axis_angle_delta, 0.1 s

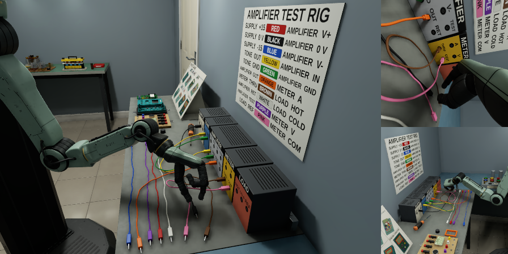R 684 165 61, 45 -44 -78, 79 61 11, 8, tips 20 37 149, 21 75 150, 8 53 90, -13 48 80. Base. Camera 944 -334 576, -44 78 -44, 87 49 1

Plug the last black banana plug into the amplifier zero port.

position: -0.3 -0.3 0.0; rotation: 0.83 -0.56 0.00 4.5; gripper: 0.7; thumb: 0.0 0.0 0.0; index: 0.0 0.0 0.0; middle: 0.0 0.0 0.0; ring: 0.0 0.0 0.0
base: 0.0 0.0 0.0
